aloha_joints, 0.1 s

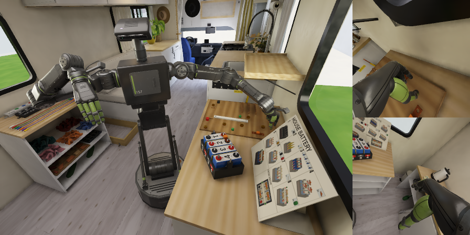R joints 86 62 -46 129 -91 95 -139, 381 -210 382, 0 -1 -100, 92 39 0, 96, tips 15 -12 123, 21 106 124, 4 106 125, -13 107 122, -28 104 102. L joints 7 79 -21 66 46 -74 112, 312 756 65, 12 6 -99, 46 -89 0, 21, tips 15 -22 124, 15 -73 125, 7 -43 74, -10 -40 66, -22 -39 60. Torso joints 456. Base. Camera 1003 26 726, -82 13 -56, 19 98 -7
[0.118, 1.374, -0.373, 1.159, 0.799, -1.296, 1.953, 0.22, 0.015, -0.022, 0.124, 0.015, -0.073, 0.125, 0.007, -0.043, 0.074, -0.010, -0.040, 0.066, -0.022, -0.039, 0.060, 1.504, 1.091, -0.809, 2.247, -1.596, 1.663, -2.430, 1.00, 0.015, -0.012, 0.123, 0.021, 0.106, 0.124, 0.004, 0.106, 0.125, -0.013, 0.107, 0.122, -0.028, 0.104, 0.102, 0.456, 0.000, 0.000, 0.000]

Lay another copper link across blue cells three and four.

[0.033, 1.430, -0.375, 1.160, 0.874, -1.183, 1.829, 0.22, 0.015, -0.022, 0.124, 0.015, -0.072, 0.125, 0.007, -0.044, 0.074, -0.010, -0.040, 0.065, -0.021, -0.040, 0.059, 1.503, 1.091, -0.809, 2.248, -1.597, 1.663, -2.430, 1.00, 0.015, -0.012, 0.123, 0.021, 0.106, 0.124, 0.004, 0.106, 0.125, -0.013, 0.107, 0.122, -0.028, 0.104, 0.102, 0.456, 0.000, 0.000, 0.000]
